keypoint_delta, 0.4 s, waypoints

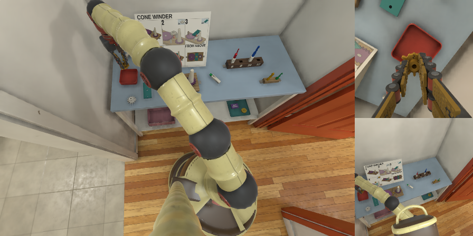R -304 648 584, -2 100 3, -78 0 -63, 17. Camera 788, 0 93 36, 100 -1 0

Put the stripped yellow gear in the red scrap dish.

R500525501487500487513500509
